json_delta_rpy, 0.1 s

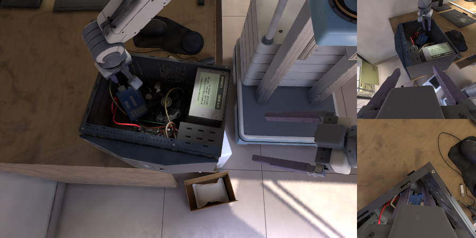R 366 -761 107, -24 -16 -96, -66 75 4, 28. L 588 -400 266, -25 -73 -64, -95 32 0, 80. Camera 721 -540 728, -34 -6 -94, -5 100 -5

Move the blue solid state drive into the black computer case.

{"right": {"position": {"x": 2.0, "y": 1.3, "z": -2.4}, "rotation": {"roll": -1.7, "pitch": -0.1, "yaw": -0.8}}}
